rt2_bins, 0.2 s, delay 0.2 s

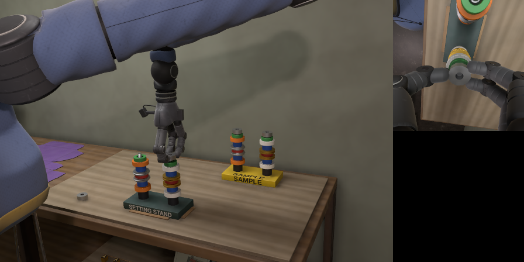R 542 -284 184, -1 0 -100, 100 6 -1, 25, tips 0 -25 158, 15 22 160, -15 23 160. Base. Camera -484 -818 612, 88 38 -29, 38 -92 -5

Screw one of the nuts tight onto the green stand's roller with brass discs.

0 128 128 128 128 128 151 198 128 125 128 128 131 128 128 131 128 128 128 128
